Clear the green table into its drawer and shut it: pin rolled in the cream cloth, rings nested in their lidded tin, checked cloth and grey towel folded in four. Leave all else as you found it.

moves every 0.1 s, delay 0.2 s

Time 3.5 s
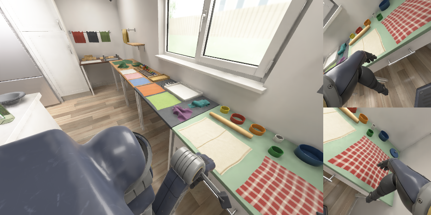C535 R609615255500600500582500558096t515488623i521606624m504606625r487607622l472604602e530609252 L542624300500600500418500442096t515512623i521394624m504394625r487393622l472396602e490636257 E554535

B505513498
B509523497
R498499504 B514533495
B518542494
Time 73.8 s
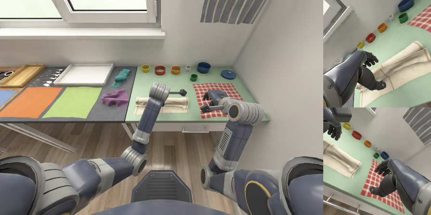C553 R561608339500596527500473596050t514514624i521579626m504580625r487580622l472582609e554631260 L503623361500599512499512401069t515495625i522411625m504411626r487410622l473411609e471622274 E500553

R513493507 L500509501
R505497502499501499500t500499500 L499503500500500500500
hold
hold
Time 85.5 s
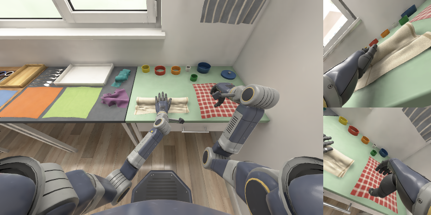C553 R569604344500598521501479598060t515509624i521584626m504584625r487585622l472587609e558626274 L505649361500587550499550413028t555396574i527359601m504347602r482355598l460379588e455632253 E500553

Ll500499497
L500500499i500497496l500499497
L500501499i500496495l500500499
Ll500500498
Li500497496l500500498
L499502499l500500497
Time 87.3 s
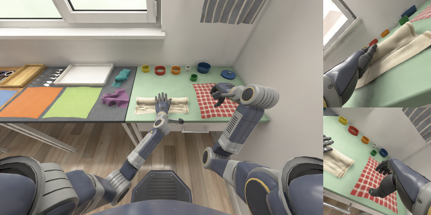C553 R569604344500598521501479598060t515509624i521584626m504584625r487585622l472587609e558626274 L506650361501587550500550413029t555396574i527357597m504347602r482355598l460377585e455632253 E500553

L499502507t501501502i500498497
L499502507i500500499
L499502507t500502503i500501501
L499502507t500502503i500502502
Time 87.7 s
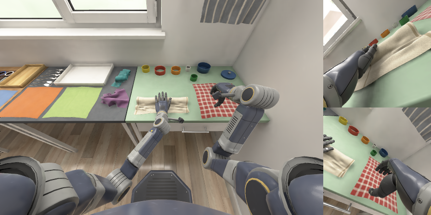C553 R569604344500598521501479598060t515509624i521584626m504584625r487585622l472587609e558626274 L506649364501586550500550414030t556396573i527355595m504347602r482355598l460377585e456632254 E500553

L499502507
L499503507t501502504
L499503507
L499503507
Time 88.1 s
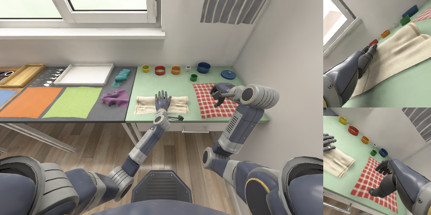C553 R569604344500598521501479598060t515509624i521584626m504584625r487585622l472587609e558626274 L506649367501586551500551414029t555396573i527357597m504347602r482355598l460377585e457632256 E500553

L499503507t502503504
L498503507t501503504
L498503506
L499503506t501503504
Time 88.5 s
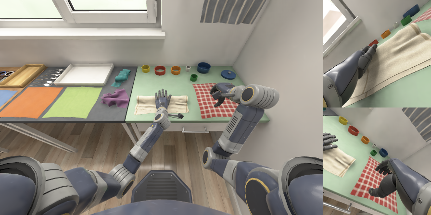C553 R569604344500598521501479598060t515509624i521584626m504584625r487585622l472587609e558626274 L506649370502586550500551414029t556396575i527357597m504347602r482355598l460377585e459631259 E500553

L499503507t501502503
L499503506t502502502
hold
hold
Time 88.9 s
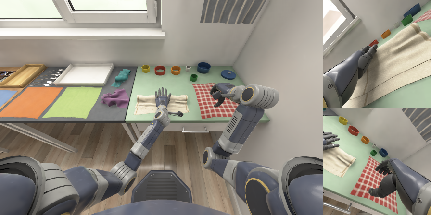C553 R569604344500598521501479598060t515509624i521584626m504584625r487585622l472587609e558626274 L506649373502586550500550414030t555397576i527357597m504347602r482355598l460377585e460630261 E500553

hold
hold
Lt501502501
Lt501501501
hold
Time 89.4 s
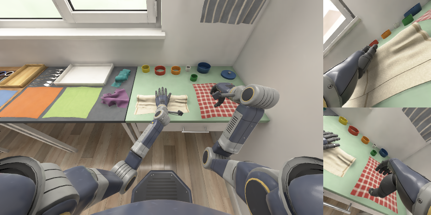C553 R569604344500598521501479598060t515509624i521584626m504584625r487585622l472587609e558626274 L506649374501586550500550414029t555396575i527357597m504347602r482355598l460377585e460630261 E500553

Lt501501502
Lt501502502
L499503501
L499503504
L499503506t502501501
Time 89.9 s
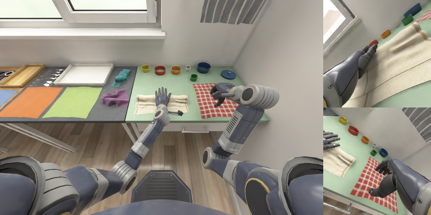C553 R569604344500598521501479598060t515509624i521584626m504584625r487585622l472587609e558626274 L506649374501586550500550414029t555396575i527357597m504347602r482355598l460377585e460630261 E500553

L500503506t501501501
L500502506t501501501
L499502506t502502502
L499502506
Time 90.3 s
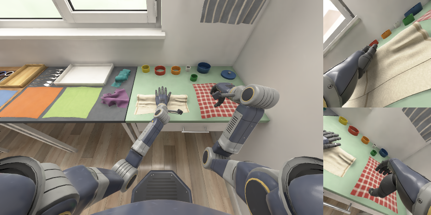C553 R569604344500598521501479598060t515509624i521584626m504584625r487585622l472587609e558626274 L506649376502587550500550413029t556396574i527357597m504347602r482355598l460377585e461630263 E500553

L500502506
L500502506
L499502506
L499502506t501501501
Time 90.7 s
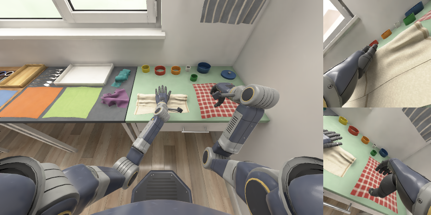C553 R569604344500598521501479598060t515509624i521584626m504584625r487585622l472587609e558626274 L506649379501587550500550413029t556396575i527357597m504347602r482355598l460377585e463629265 E500553

L500502506
L500502506
L499502506t500501501
L499502506
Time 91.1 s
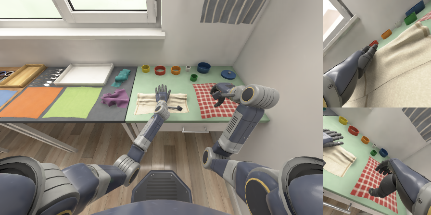C553 R569604344500598521501479598060t515509624i521584626m504584625r487585622l472587609e558626274 L506649382501587550500550413030t556397575i527357597m504347602r482355598l460377585e463628267 E500553

L500501506
L500502506t500500501
L499502506
L499502506
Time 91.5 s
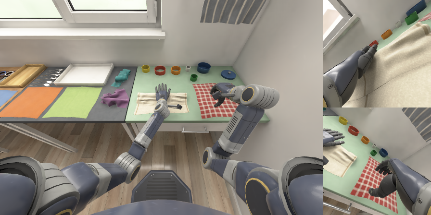C553 R569604344500598521501479598060t515509624i521584626m504584625r487585622l472587609e558626274 L506648384501587550500550413030t555397575i527357597m504347602r482355598l460377585e464627269 E500553

L498502507t500501500
L498502507t502501499
L498502506t501501499
L500502506
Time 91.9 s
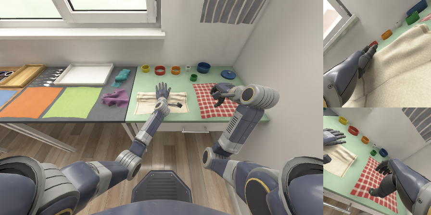C553 R569604344500598521501479598060t515509624i521584626m504584625r487585622l472587609e558626274 L506648388501587550500550413029t555396575i527357597m504347602r482355598l460377585e465626272 E500553

L500502506
L500503505t501500500
L499503502t498499500
Lt496499501
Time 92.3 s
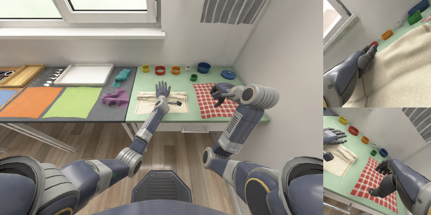C553 R569604344500598521501479598060t515509624i521584626m504584625r487585622l472587609e558626274 L506648390501587550500550413030t555397574i527357597m504347602r482355598l460377585e466625274 E500553

Lt495499501
hold
Lt499500500
hold
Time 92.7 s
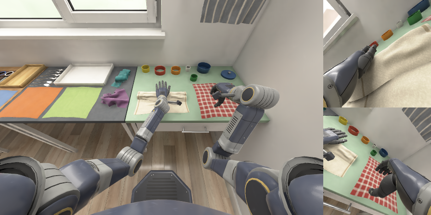C553 R569604344500598521501479598060t515509624i521584626m504584625r487585622l472587609e558626274 L506648391501587550500550413029t552396575i527357597m504347602r482355598l460377585e466624274 E500553

L498503498
L498502495t501500499
L499502493
L499502492
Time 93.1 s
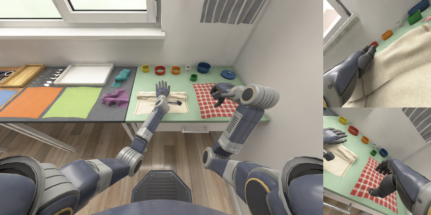C553 R569604344500598521501479598060t515509624i521584626m504584625r487585622l472587609e558626274 L506648391501587550500550413029t551396575i527357597m504347602r482355598l460377585e466624274 E500553

L499502491
L499502490
L499501491
L500501491
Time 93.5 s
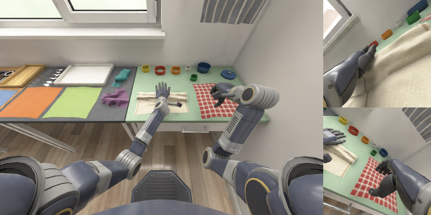C553 R569604343500598521501479598060t515509624i521584626m504584625r487585622l472587609e558626274 L506648387501587550500550413028t551395573i527357597m504347602r482355598l460377585e465626271 E500553

L500501491t500500501
L499501491
L499501491
L499501491t501500501
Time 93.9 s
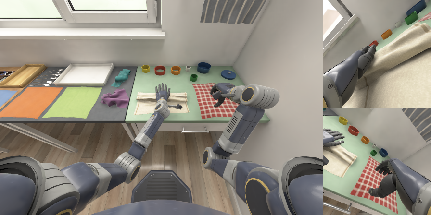C553 R569604343500598521501479598060t515509624i521584626m504584625r487585622l472587609e558626274 L506649383501587550500550413028t552395574i527357597m504347602r482355598l460377585e464627268 E500553

L499502491t500500501
L499502491t499500501
L499502491t498500501
L499502491t498500501
